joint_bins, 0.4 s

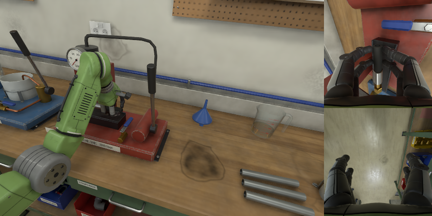R joints -30 76 0 39 113 156 53, 626 113 959, 0 0 -100, 0 100 0, 126, tips 18 -74 147, 18 74 147, -18 74 147, -18 -74 147. L joints 81 13 69 60 110 150 124, 138 740 1001, -5 48 -88, 1 -88 -48, 21, tips 18 17 145, 18 -20 146, -18 -19 146, -18 19 146. Torso joints 570. Camera 458 204 1379, -18 84 -51, 96 26 8

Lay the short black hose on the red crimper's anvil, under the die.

128 128 128 128 128 128 128 255 128 128 128 128 128 128 128 128 128 128 128 128 137 127 117 137 139 120 129 12 128 128 128 128 128 128 128 128 128 128 128 128 128
